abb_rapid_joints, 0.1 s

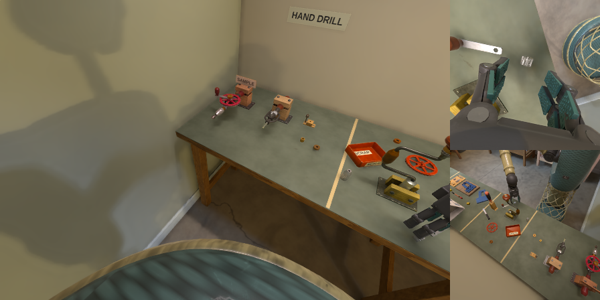R joints 149 50 13 125 -71 -53 0, 578 -370 847, -1 0 -100, -70 72 0, 64. Torso joints 540. Base. Camera 121 37 1389, 60 32 -73, 47 -88 0
MoveAbsJ [148.9,49.6,12.6,124.6,-71.2,-52.7,-0.3], vmax, fine, tool0;
g_MoveTo 63.5;
Set_torso [540.4];
Set_base [0.0,0.0,0.0];

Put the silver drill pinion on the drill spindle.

MoveAbsJ [148.3,49.7,12.3,124.7,-72.1,-51.6,0.1], vmax, fine, tool0;
g_MoveTo 41.5;
